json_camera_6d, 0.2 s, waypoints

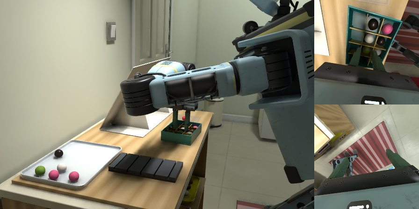R 467 -187 1487, -1 96 27, 63 -20 75, 110. L 90 83 1072, -2 96 27, 92 12 -37, 32. Base. Camera 423, 2 -96 -27
{"right": {"position": [0.467, -0.187, 1.487], "rotation": [-0.779, -0.179, 0.601, 0.627, -0.201, 0.753], "gripper": 0.110}, "left": {"position": [0.090, 0.083, 1.072], "rotation": [0.392, -0.237, 0.889, 0.920, 0.121, -0.374], "gripper": 0.032}, "base": [0.000, 0.000, 0.000]}

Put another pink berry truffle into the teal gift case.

{"right": {"position": [0.467, -0.187, 1.486], "rotation": [-0.779, -0.179, 0.601, 0.627, -0.201, 0.753], "gripper": 0.110}, "left": {"position": [0.087, 0.063, 1.063], "rotation": [0.392, -0.237, 0.889, 0.920, 0.122, -0.374], "gripper": 0.032}, "base": [0.000, 0.000, 0.000]}
